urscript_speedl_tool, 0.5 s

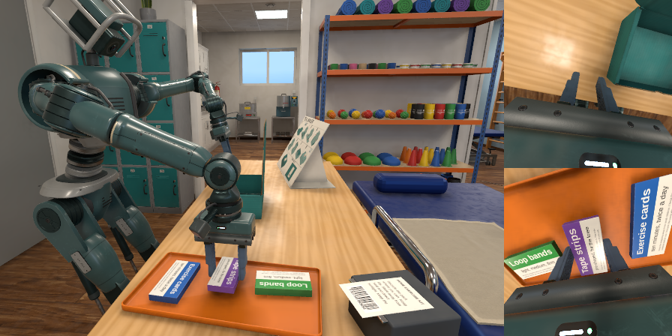R -53 348 523, 1 100 0, -98 1 19, 51. L -96 245 1175, 26 97 -2, -8 0 -100, 30. Base. Camera 386, 0 25 97, 100 1 0

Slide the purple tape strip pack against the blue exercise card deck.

speedl(in_tool([0.001, 0.013, -0.023, 0.00, 0.00, 0.01]), a=5) # right
rq_move(141) # right
speedl(in_tool([0.000, 0.000, 0.000, 0.00, 0.00, 0.00]), a=5) # left
rq_move(185) # left
set_base([0.000, 0.000, 0.000])
